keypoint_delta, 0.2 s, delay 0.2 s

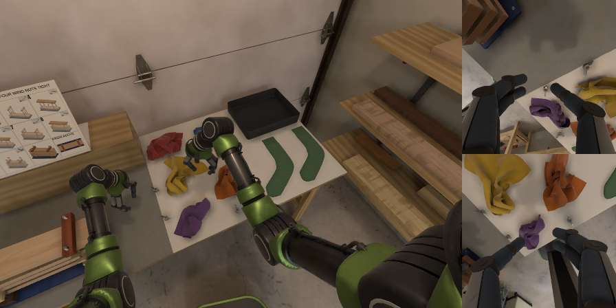R -108 716 478, 0 100 1, 100 0 -7, 44, tips 0 -31 146, 12 30 147, -12 30 147. L -398 821 396, 6 99 -12, 26 10 96, 37, tips 0 27 145, 12 -27 146, -12 -28 146. Base. Camera 977, 0 79 61, 100 0 0

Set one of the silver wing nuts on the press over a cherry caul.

R500500500496500500505500500t500499500i500500500m500501500 L599564482489499506490507532t500494500i500505500m500506500 B500500500
